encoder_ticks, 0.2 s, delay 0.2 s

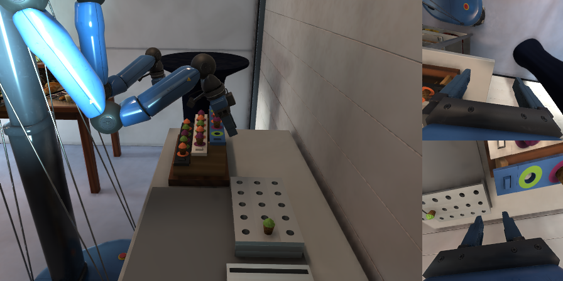R joints -18 18 103 -7 -97 15, 594 -82 234, 42 0 -91, 0 100 0, 43. L joints 53 -9 124 7 -109 -51, 283 442 148, 15 1 -99, 0 100 1, 94. Torso joints 831. Base. Camera 531 -1005 638, 0 90 -44, 100 1 1
1847,2258,3220,1963,940,2218,43,2652,1942,3455,2127,809,1473,94,831,0,0,2048

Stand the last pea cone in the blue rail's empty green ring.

2020,2265,3141,2037,1015,2070,43,2651,1941,3455,2126,809,1474,94,831,0,0,2048
